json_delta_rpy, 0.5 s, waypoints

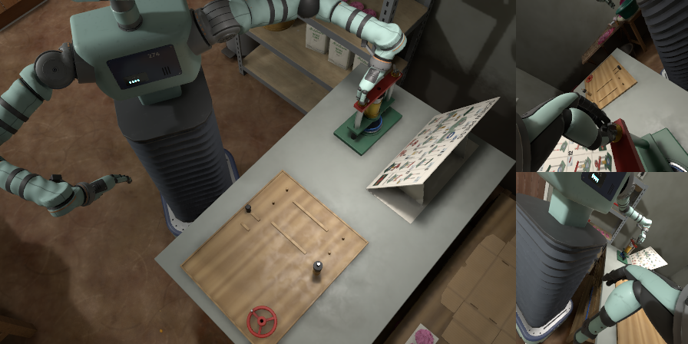R 312 -199 286, -27 0 -96, -25 97 7, 81, tips 13 -10 103, 18 89 104, 3 90 105. L 234 632 270, 0 1 -100, -66 75 1, 12, tips 13 -26 104, 18 -49 105, 3 -52 105. Base. Camera 976 129 1447, -44 8 -89, 28 96 -6

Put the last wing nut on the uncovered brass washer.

{"right": {"position": {"x": -0.1, "y": -0.1, "z": 0.0}}, "left": {"position": {"x": -0.1, "y": 0.1, "z": -10.3}, "grip": 0.00, "thumb": {"thumb_x": 1.2, "thumb_y": -11.8, "thumb_z": -3.2}, "index": {"index_x": -0.6, "index_y": 7.9, "index_z": -2.8}, "middle": {"middle_x": -0.1, "middle_y": 5.1, "middle_z": -1.8}}}
